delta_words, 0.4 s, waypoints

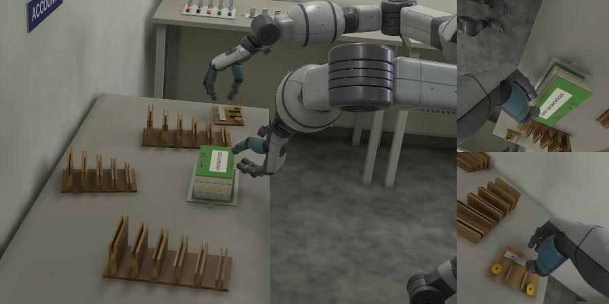R 49 829 2217, -3 100 0, -100 -3 -8, 32, tips 21 32 153, 34 84 155, 9 84 154. L 102 819 1725, -70 39 60, -47 -88 2, 23, tips 21 -36 153, 30 -79 155, 6 -79 155. Base. Camera 907, 4 42 91, 100 -8 0

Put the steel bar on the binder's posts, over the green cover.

R left 1 open 1t500500500 L right 18 up 11 near 25 tipleft 4 close 1t500499500i500499500m500500500 B500500500
